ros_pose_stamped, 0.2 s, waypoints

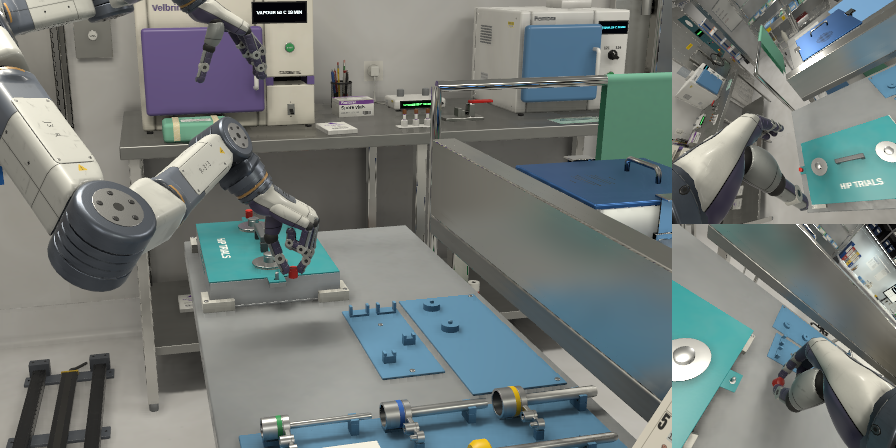R 489 -285 93, 0 0 -100, 94 -34 0, 2, tips 15 34 124, 16 58 125, 7 45 63, -10 42 56, -22 41 51. L 520 31 358, 0 0 -100, -100 0 0, 96, tips 15 12 123, 21 -106 124, 4 -106 125, -13 -107 122, -28 -104 102. Base. Camera -17 -1381 526, 45 85 -29, 88 -47 -1
right_pose: {position: {x: 0.4895, y: -0.2847, z: 0.0935}, orientation: {x: -0.819, y: -0.573, z: -0.001, w: 0.001}}
right_gripper: {position: 0.0024}
right_thumb: {thumb_x: 0.0151, thumb_y: 0.0340, thumb_z: 0.1236}
right_index: {index_x: 0.0159, index_y: 0.0581, index_z: 0.1246}
right_middle: {middle_x: 0.0069, middle_y: 0.0446, middle_z: 0.0631}
right_ring: {ring_x: -0.0097, ring_y: 0.0424, ring_z: 0.0560}
right_little: {little_x: -0.0220, little_y: 0.0414, little_z: 0.0508}
left_pose: {position: {x: 0.5200, y: 0.0313, z: 0.3580}, orientation: {x: 0.708, y: -0.707, z: 0.000, w: 0.000}}
left_gripper: {position: 0.0960}
left_thumb: {thumb_x: 0.0151, thumb_y: 0.0120, thumb_z: 0.1231}
left_index: {index_x: 0.0211, index_y: -0.1056, index_z: 0.1242}
left_middle: {middle_x: 0.0040, middle_y: -0.1062, middle_z: 0.1253}
left_ring: {ring_x: -0.0125, ring_y: -0.1069, ring_z: 0.1215}
left_little: {little_x: -0.0281, little_y: -0.1044, little_z: 0.1022}
base: {forward: 0.0000, left: 0.0000, turn_left: 0.000}

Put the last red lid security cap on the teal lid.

right_pose: {position: {x: 0.4896, y: -0.2367, z: 0.0906}, orientation: {x: -0.819, y: -0.574, z: 0.000, w: 0.002}}
right_gripper: {position: 0.0000}
right_thumb: {thumb_x: 0.0171, thumb_y: 0.0494, thumb_z: 0.1186}
right_index: {index_x: 0.0179, index_y: 0.0444, index_z: 0.1194}
right_middle: {middle_x: 0.0069, middle_y: 0.0440, middle_z: 0.0637}
right_ring: {ring_x: -0.0098, ring_y: 0.0426, ring_z: 0.0558}
right_little: {little_x: -0.0218, little_y: 0.0414, little_z: 0.0507}
left_pose: {position: {x: 0.5203, y: 0.0315, z: 0.3578}, orientation: {x: 0.708, y: -0.707, z: 0.001, w: 0.001}}
left_thumb: {thumb_x: 0.0150, thumb_y: 0.0120, thumb_z: 0.1231}
base: {forward: 0.0000, left: 0.0002, turn_left: 0.000}
